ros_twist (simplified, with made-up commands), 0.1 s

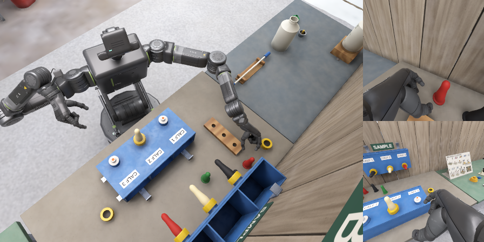R 372 -243 273, 26 59 -77, 92 -40 0, 49, tips 15 2 124, 15 90 125, 7 43 74, -10 40 66, -21 39 60. L 774 395 70, 58 -35 -74, -52 -86 0, 31, tips 15 -15 124, 15 -78 125, 6 -43 74, -10 -40 66, -21 -39 59. Base. Camera 940 -136 1150, -38 25 -89, 48 88 4

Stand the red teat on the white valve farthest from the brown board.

right_twist: {linear: {x: 0.000, y: 0.000, z: 0.000}, angular: {x: 0.00, y: 0.00, z: 0.00}}
right_gripper: {position: 0.049}
right_thumb: {thumb_x: 0.000, thumb_y: 0.000, thumb_z: 0.000}
right_index: {index_x: 0.000, index_y: 0.000, index_z: 0.000}
right_middle: {middle_x: 0.000, middle_y: 0.000, middle_z: 0.000}
right_ring: {ring_x: 0.000, ring_y: 0.000, ring_z: 0.000}
right_little: {little_x: 0.000, little_y: 0.000, little_z: 0.000}
left_twist: {linear: {x: 0.091, y: -0.052, z: -0.024}, angular: {x: 0.00, y: 0.00, z: 0.00}}
left_gripper: {position: 0.031}
left_thumb: {thumb_x: 0.000, thumb_y: 0.000, thumb_z: 0.000}
left_index: {index_x: 0.000, index_y: 0.000, index_z: 0.000}
left_middle: {middle_x: 0.000, middle_y: 0.000, middle_z: 0.000}
left_ring: {ring_x: 0.000, ring_y: 0.000, ring_z: 0.000}
left_little: {little_x: 0.000, little_y: 0.000, little_z: 0.000}
cmd_vel: {linear: {x: 0.000, y: 0.000}, angular: {z: 0.00}}
